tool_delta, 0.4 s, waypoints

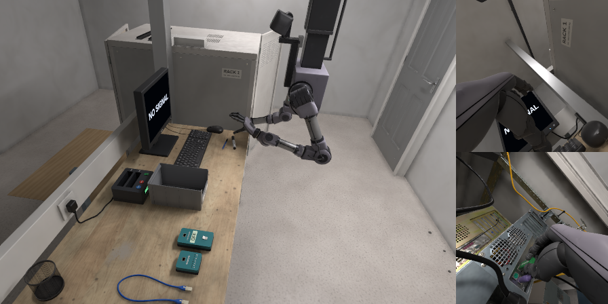R 52 1042 2002, -98 10 20, 19 -7 98, 6, tips 15 36 124, 21 56 124, 5 58 125, -12 43 56, -28 40 51. L 78 769 1417, -93 25 27, 20 96 -22, 96, tips 15 12 123, 26 -105 124, 5 -106 125, -16 -106 122, -40 -102 103. Base. Camera 1788, 3 57 82, 100 -6 0

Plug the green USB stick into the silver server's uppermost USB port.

R506497515500500500494t502529487i500492497m500479488r500499501l500499500 L499499502500500500500i500500500m500500500 B500500500
